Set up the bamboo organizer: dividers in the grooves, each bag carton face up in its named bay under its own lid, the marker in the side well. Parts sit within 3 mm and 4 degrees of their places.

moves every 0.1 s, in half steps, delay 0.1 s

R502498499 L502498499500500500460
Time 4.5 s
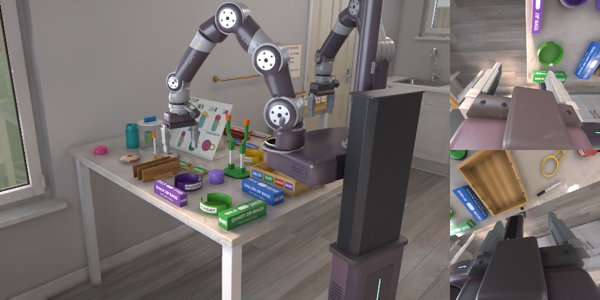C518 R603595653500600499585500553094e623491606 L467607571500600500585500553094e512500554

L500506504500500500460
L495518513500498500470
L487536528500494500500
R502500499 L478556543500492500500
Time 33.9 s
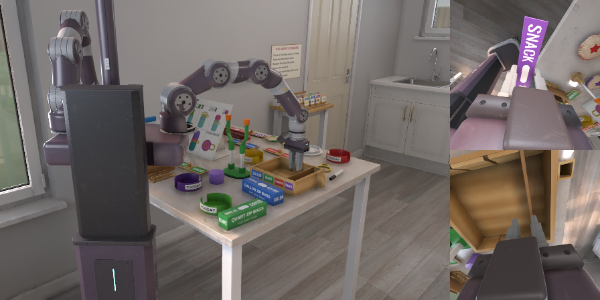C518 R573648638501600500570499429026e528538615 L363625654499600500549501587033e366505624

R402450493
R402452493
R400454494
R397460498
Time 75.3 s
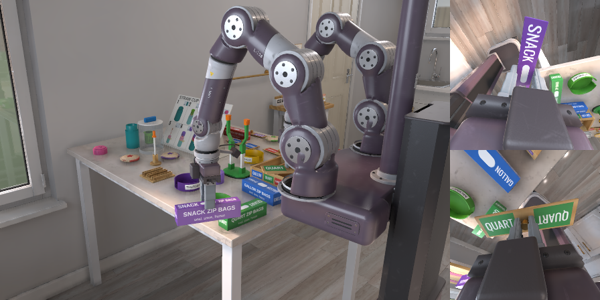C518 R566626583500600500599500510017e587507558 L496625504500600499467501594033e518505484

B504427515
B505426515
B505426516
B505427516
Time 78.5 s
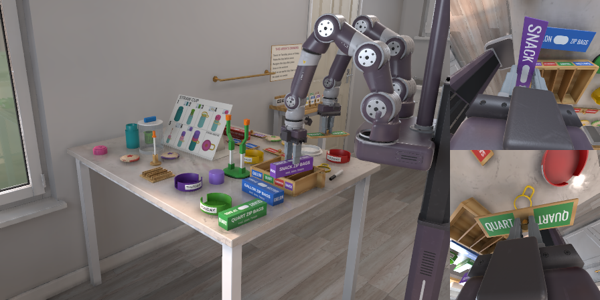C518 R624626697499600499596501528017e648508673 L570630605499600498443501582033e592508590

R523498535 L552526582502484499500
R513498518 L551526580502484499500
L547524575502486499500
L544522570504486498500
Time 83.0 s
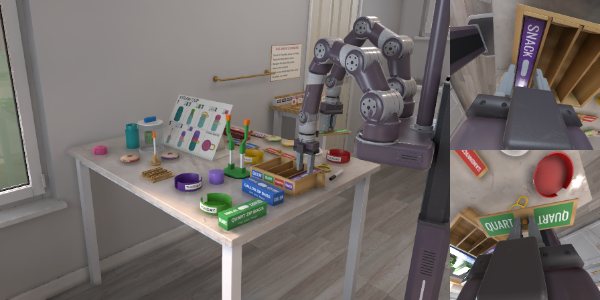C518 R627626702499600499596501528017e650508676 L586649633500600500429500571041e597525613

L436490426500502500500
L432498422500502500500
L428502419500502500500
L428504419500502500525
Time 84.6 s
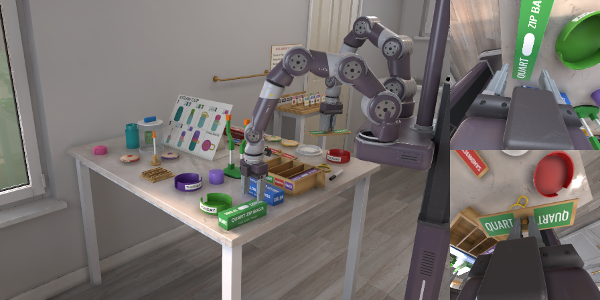C518 R627626702499600500596501528017e650508676 L527650567500600500435500576066e561533564

L475500470498502501500
L487500486
L495498494
hold
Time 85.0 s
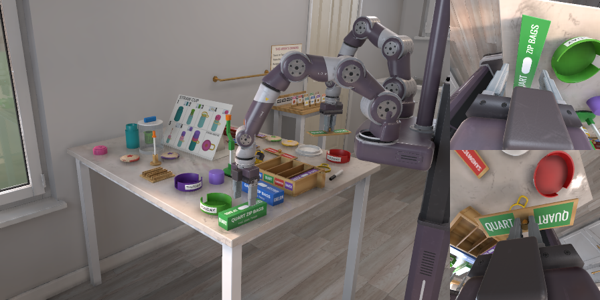C518 R627626702499600500596501528017e650508676 L522651561500600500435500576066e560535561

hold
hold
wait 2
L504498503
hold
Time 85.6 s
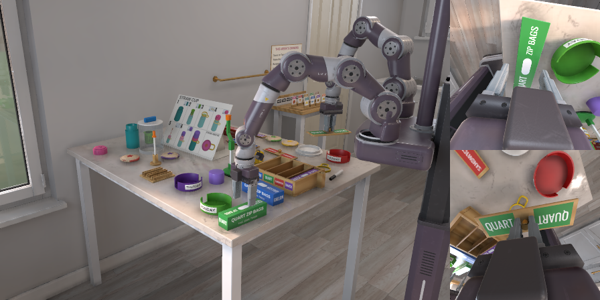C518 R627626702499600500596501528017e650508676 L522651561500600500435500576066e560535562

hold
hold
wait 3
L502510499
L500520500
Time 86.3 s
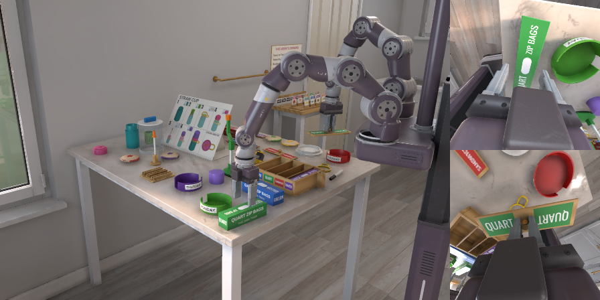C518 R627626702499600500596501528017e650508676 L522651561500600500435500576066e560535562

L498530501502498499500
L498532501
L502522499
L502512499
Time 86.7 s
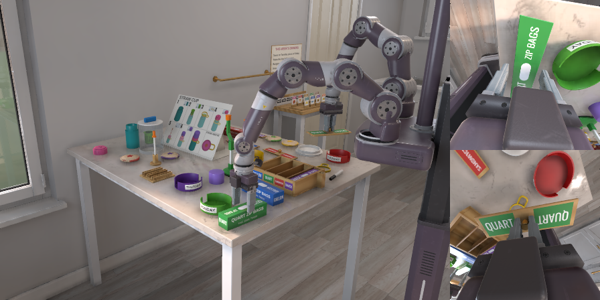C518 R627626702499600500596501528017e650508676 L522658561501600500435500576066e558541562

hold
hold
L502498499501500502480
hold
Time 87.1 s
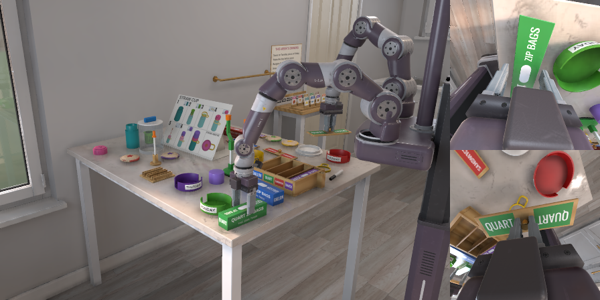C518 R627626702499600500596501528017e650508676 L521659561500600500435500576066e557542561

hold
hold
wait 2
L502484499
L503466501
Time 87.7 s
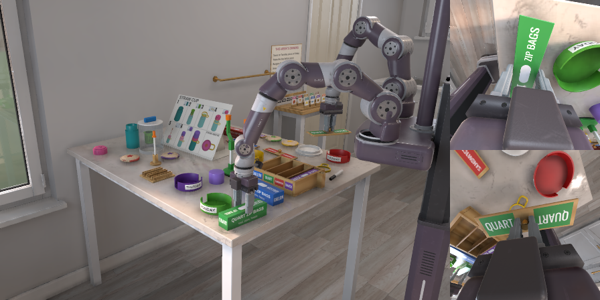C518 R627626702499600500596501528017e650508676 L522659561500600501435500576049e558542561

L504440503
L509420509
L520418533
L533434560
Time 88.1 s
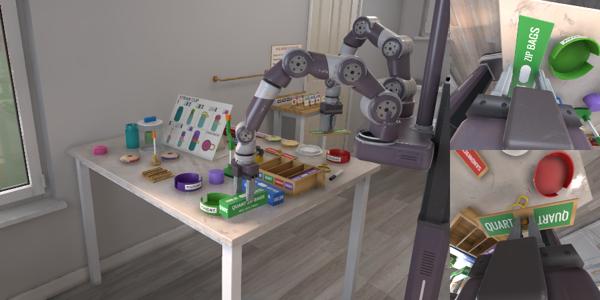C518 R627626702500600500596501528017e650508676 L523643564499600501435499576049e563529563

L545458581499498498500
L550476591
L551488593
L553492592500498500500
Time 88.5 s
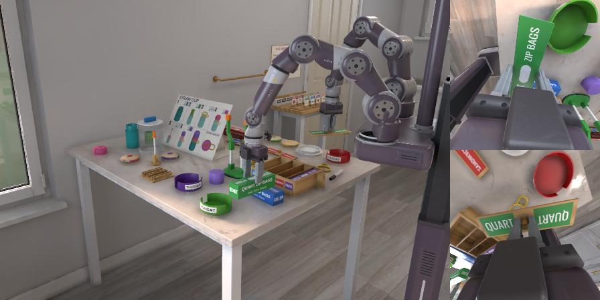C518 R627626702500600500596501528017e650508676 L532637583500600500434500575049e570522575

L553492592
L550492591502498499500
L551494593
L550492591502498499500
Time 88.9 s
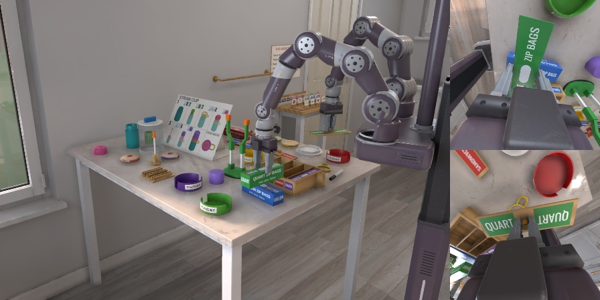C518 R627626702499600500596501528017e650508676 L543636603499600500433500574049e576520588

L553492592
L551492593502498499500
L552492595
L551492593502498499500
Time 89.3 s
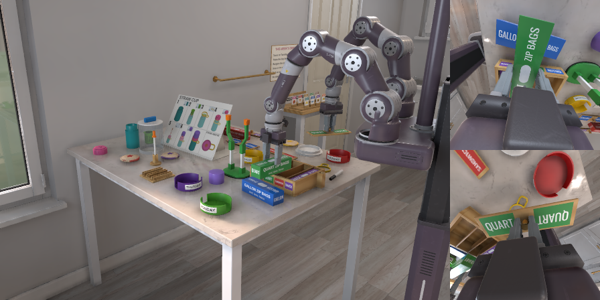C518 R627626702499600500596501528017e650508676 L553635624499600500432500573049e584520599

L550494591
L550496591502498499500
L548498588502498499500
L545502581
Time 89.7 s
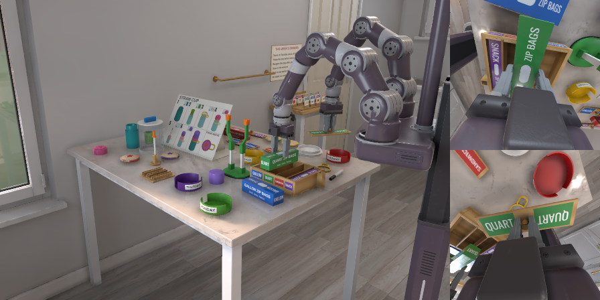C518 R627626702499600500596501528017e650508676 L562634641500600500431500572049e589522607

L531514556502498499500
L520524533
L508524512
L503514501
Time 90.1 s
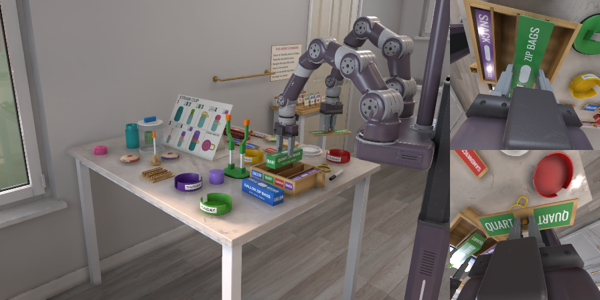C518 R627626702499600499596501528017e650508676 L568638652500600500430500572049e593527615

L501506497500500500500
hold
hold
hold
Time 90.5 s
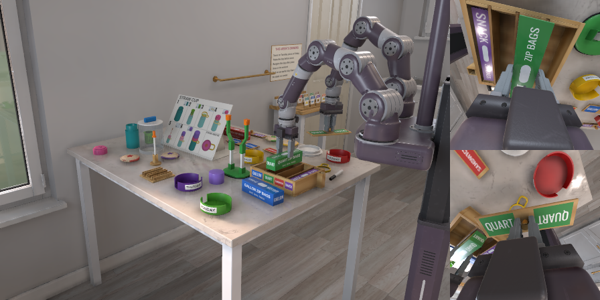C518 R627626702499600499596501528017e650508676 L568639653500600500430500572049e593529616

hold
hold
hold
L500496496
hold
L500498496
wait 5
L504506498502498499500
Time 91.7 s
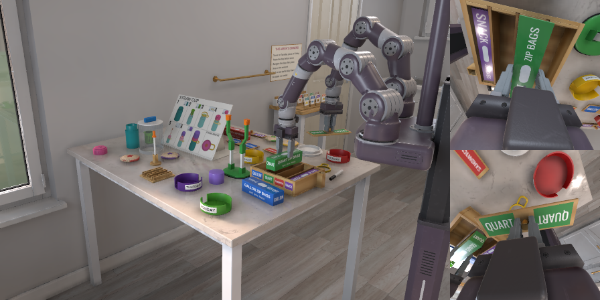C518 R627626702499600499596501528017e650508676 L568639652500600500430500572049e593528616

L505518497504498498500
L505530496
L501538497
L501538497
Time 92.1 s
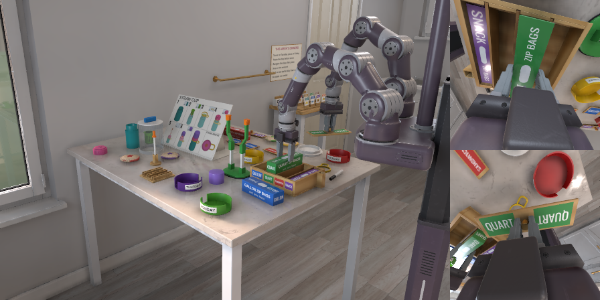C518 R627626702499600499596501528017e650508676 L568646652501600501430500571049e592533618

L501534497
L501524497
L501514497
hold
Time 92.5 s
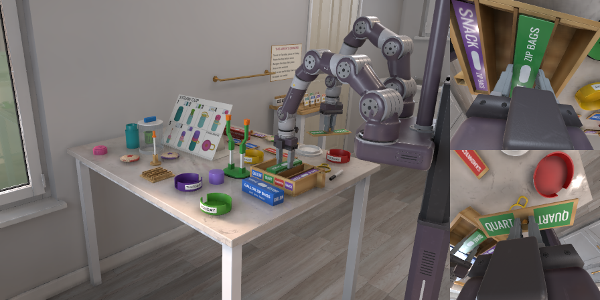C518 R627626702499600499596501528017e650508676 L568652652501600501430500571049e591537619

hold
hold
L501498497500498500508
hold
hold
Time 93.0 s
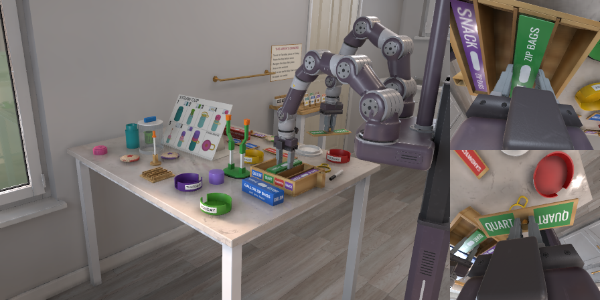C518 R627626702499600499596501528017e650508676 L568652652501600501429500570057e591538619

hold
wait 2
L497490488501492502500
L491480480500484500500
L483468473500474500500
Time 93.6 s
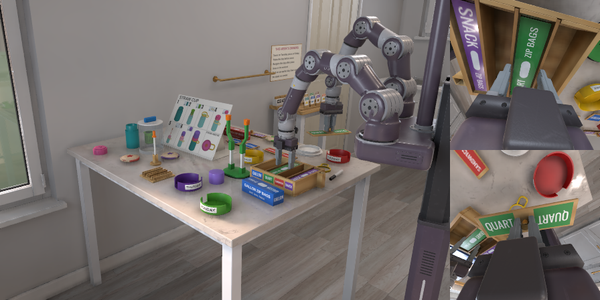C518 R627626702499600499596501528017e650508676 L568651651500600501426499567057e590536618

L479462466500466500517
L478460462500464500500
L476458463498464501500
L477458465497464499500
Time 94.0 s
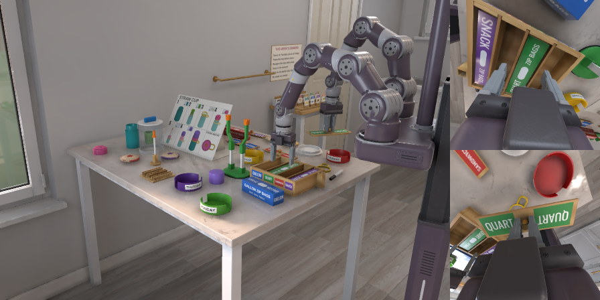C518 R627626702499600499596501528017e650508676 L564644645500600502414499550074e589530613

L476458463497464499500
L478460462498464501500
L478464464498464501500
L478474464500464500500
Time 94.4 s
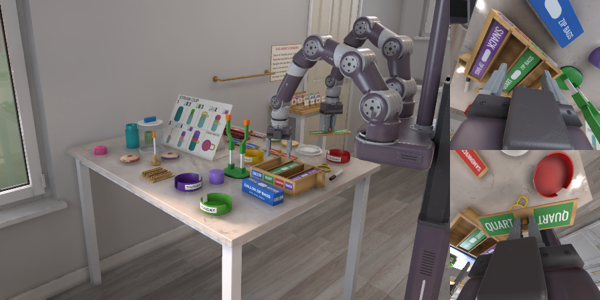C518 R627626702499600499596501528017e650508676 L558636637500600501403500525074e587523607

L478488462500464500500
L478502462498464501500
L478514464497464499500
L478526464497464499500
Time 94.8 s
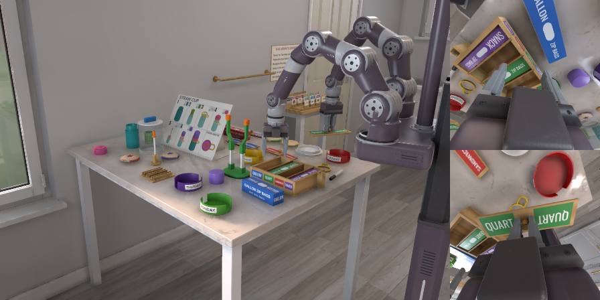C518 R627626702499600499596501528017e650508676 L553633630500600501400500498074e585520602

L478534464498464501500
L478536464499464503500
L478536462501464502500
L478536464500464500500
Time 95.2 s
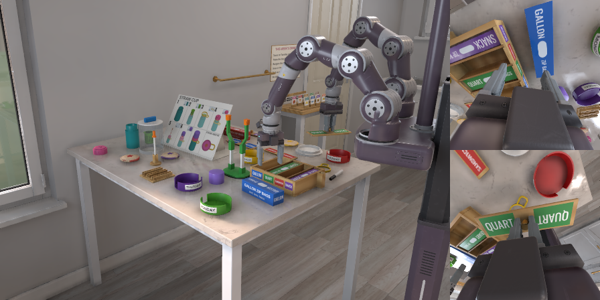C518 R627626702499600499596501528017e650508676 L548641621500600500405500467074e578526599

L478536464498464501500
L479534466498466501500
L484530470498472501500
L488518479501480502500
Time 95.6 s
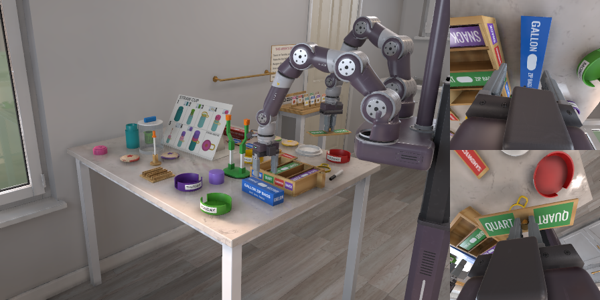C518 R627626702499600499596501528017e650508676 L544648615501600499416500446074e574531597

L494510487501488502500
L499502494
hold
hold
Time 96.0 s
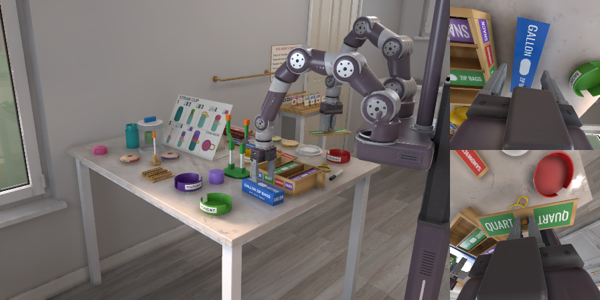C518 R627626702499600500596501528017e650508676 L542651612501600499422500438074e572533595

hold
hold
hold
L502500499
hold
L502498499
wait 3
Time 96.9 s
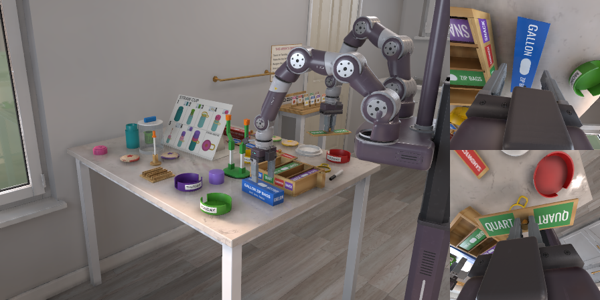C518 R627626702499600499596501528017e650508676 L542651612500600499422500438074e572533595

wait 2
L502510499
L502522499
L501530497501498502500
L501530497
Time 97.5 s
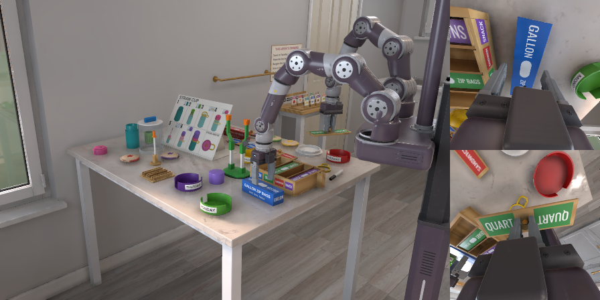C518 R627626702499600500596501528017e650508676 L542654612501600499422500438074e571535596

L503524496
L502512499
L502504499
hold
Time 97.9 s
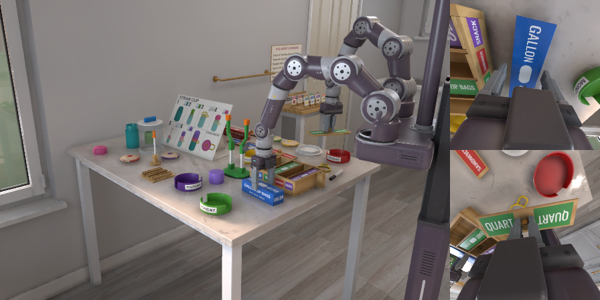C518 R627626702499600500596501528017e650508676 L542659612500600499422500437074e570540597

hold
L501498497500500500480
hold
hold
hold
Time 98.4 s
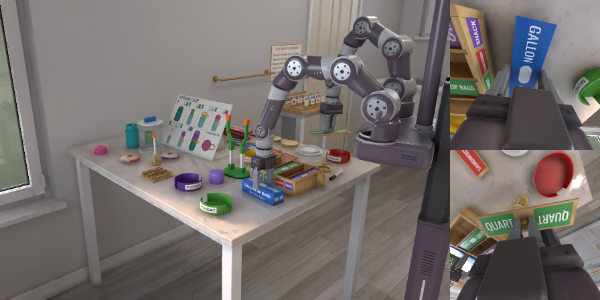C518 R627626702499600499596501528017e650508676 L542659612500600499422500437057e570540597

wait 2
L502484499
L500466500
L500440500502502499500
L503416501502504499500
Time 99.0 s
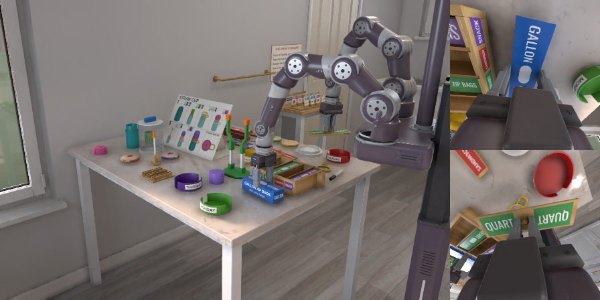C518 R627626702499600499596501528017e650508676 L542656612500600499422500437057e570537596

L506408513500512500500
L510414526500522500500
L514430538500530500500
L513448542500534500500
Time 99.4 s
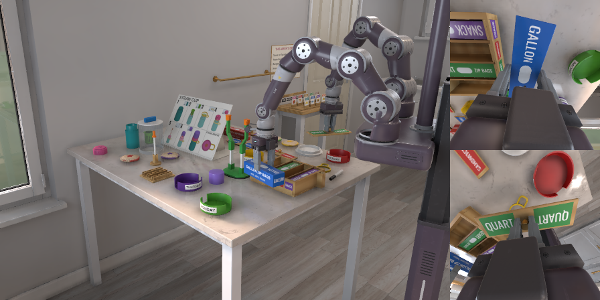C518 R627626702499600500596501528017e650508676 L543636616500600500415500447057e579522595

L513458542499536498500
L513458542499536498500
L514458544502536499500
L515462541502536499500
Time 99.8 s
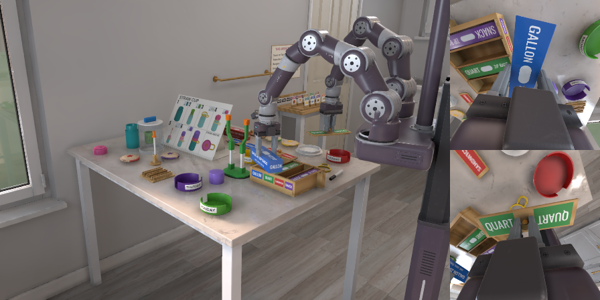C518 R627626702499600499596501528017e650508676 L546627626500600499404500472057e584518598

L515464541500536500500
L515468541500536500500
L513480542502536499500
L513494542502536499500
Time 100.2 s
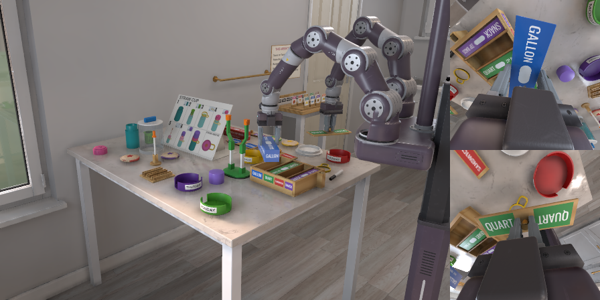C518 R627626702499600500596501528017e650508676 L549620635500600500400500499057e587517602

L515508541500536500500
L513518542500536500500
L515528541502536499500
L514534540502534499500
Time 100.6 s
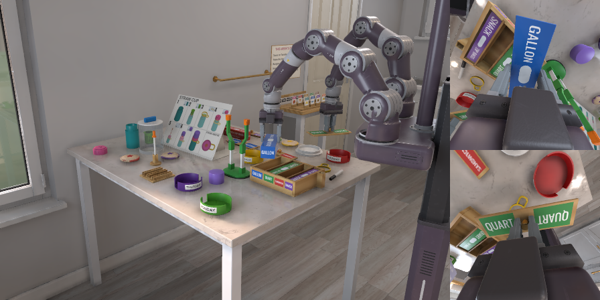C518 R627626702499600500596501528017e650508676 L551623645500600499403500526057e588522608

L514538540503536501500
L514536540503536501500
L514536540500534500500
L514536540500534500500
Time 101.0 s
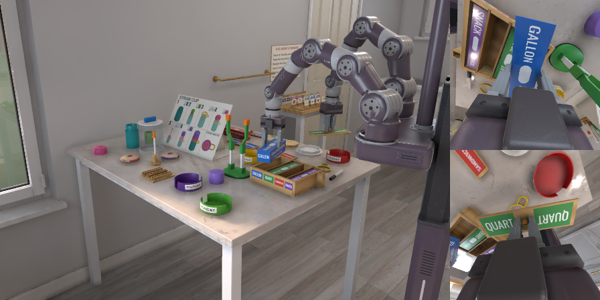C518 R627626702499600500596501528017e650508676 L554630653500600500412500548057e588528613

L513534536502532499500
L511528532502528499500
L508518521503520501500
L505508511503512501500
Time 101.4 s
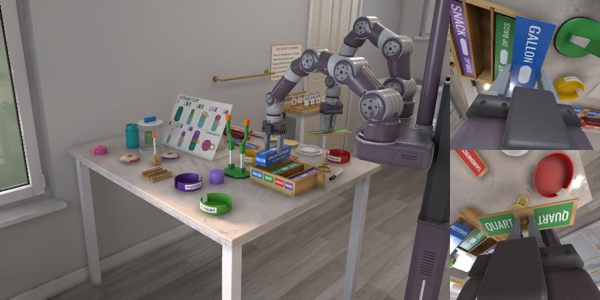C518 R627626702499600499596501528017e650508676 L556638662501600499427501568057e588537619

hold
L501498497
hold
hold
hold
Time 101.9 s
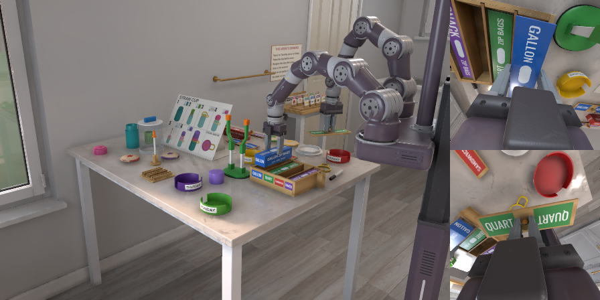C518 R627626702499600499596501528017e650508676 L557640664500600500430500572057e588538620

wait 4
L500506496500498500500
L499516494
L499530494
L500538496
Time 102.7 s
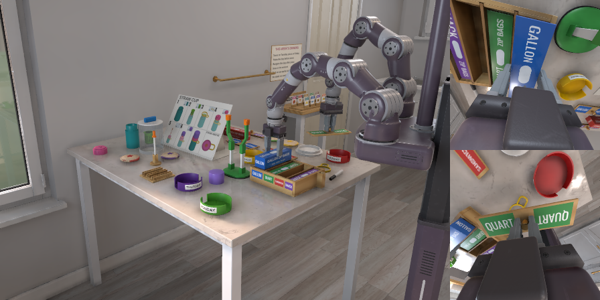C518 R627626702499600499596501528017e650508676 L556642664500600500430500571057e588540621

L501538497
L501532497
L501522497
L502514495
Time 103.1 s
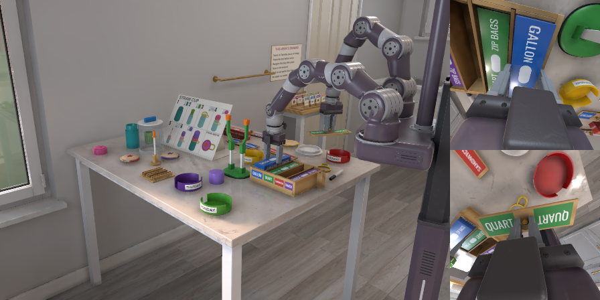C518 R627626702499600499596501528017e650508676 L556651663500600500430500571057e587546622

L501504497
hold
hold
hold
L501498497500500500508
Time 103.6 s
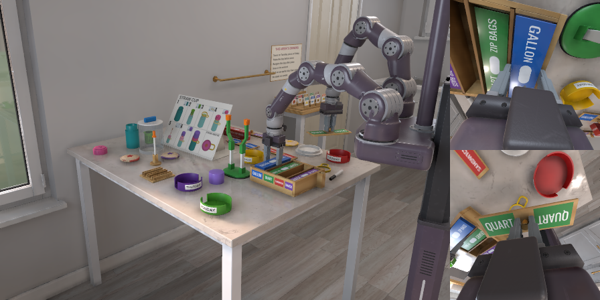C518 R627626702499600499596501528017e650508676 L556652663500600500430500571057e587548622

hold
hold
hold
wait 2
L505490487500506500500
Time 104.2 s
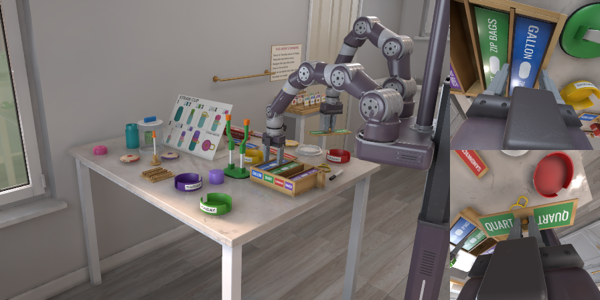C518 R627626702499600499596501528017e650508676 L556652664500600500430500571065e587548622

L507478472500512500493
L512462455500520500500
L518448440500530500500
L520442431500536500500
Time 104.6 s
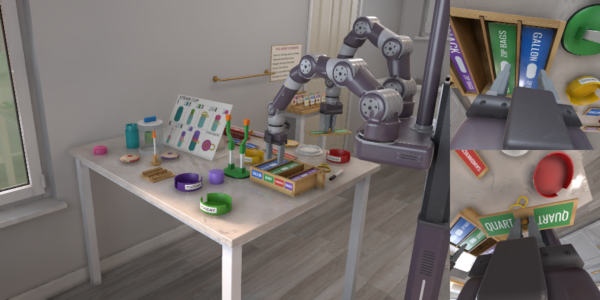C518 R627626702499600499596501528017e650508676 L558647657500600500438500579058e587541620

L521442428500536500500
L519446429500536500500
L521448428499536498500
L521456428497536499500
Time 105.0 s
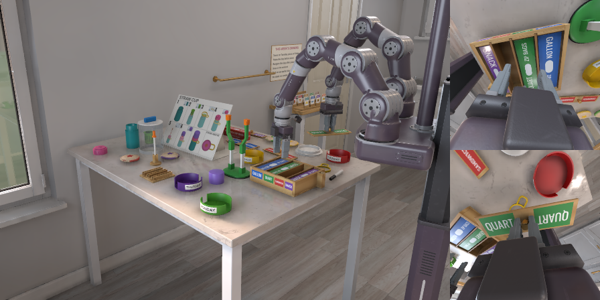C518 R627626702499600499596501528017e650508676 L563635642499600501462498592058e590525610

Re502500499 L519464429498536501500e511448462
L519474427499536498500
L521480428499538498500
L521484428498538501500
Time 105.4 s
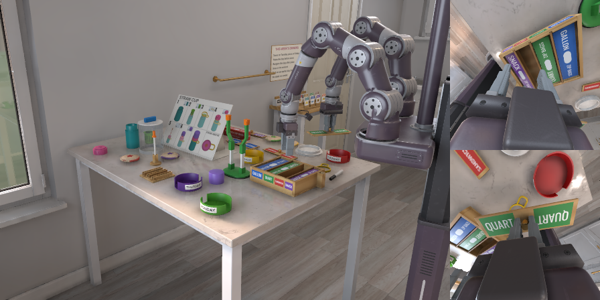C518 R627626702499600499596501528017e650508676 L567628628500600502488498599058e593513601

L519486429498536501500
L518488436499532498500
L516488446499528498500
L512492464498518501500
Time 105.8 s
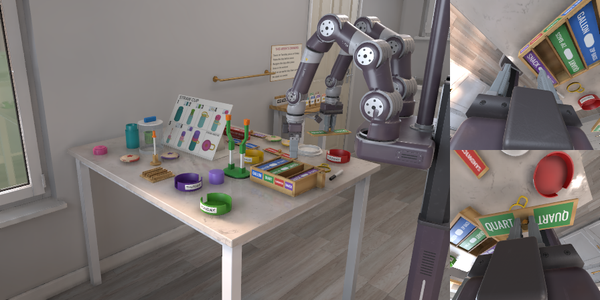C518 R627626702499600499596501528017e650508676 L571625614500600502513498599058e595507593

L508496479498510501500
L502498490
L500498496
hold
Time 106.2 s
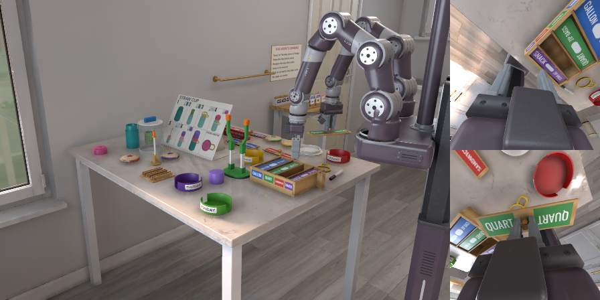C518 R627626702499600499596501528017e650508676 L572625610500600501520499598058e596505590

hold
hold
B495496500
B487489499
B478481498
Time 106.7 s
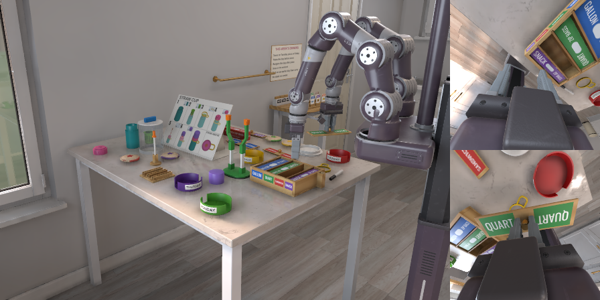C518 R627626702500600500596500528017e651508676 L572625610500600501520499598058e597505590

B470474497
B463468496
B457463495
B454460495
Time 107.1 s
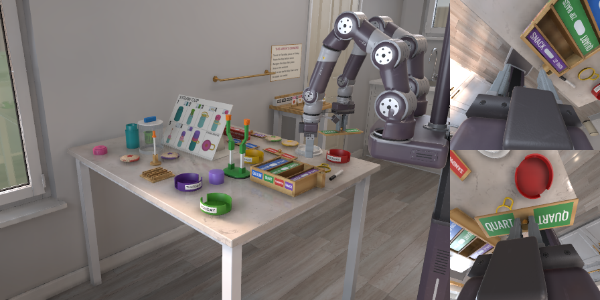C518 R645626705500600500596501527017e668508679 L589625614500600501521499598058e614505593

B451457495
B450457495
B452458496
B456461496
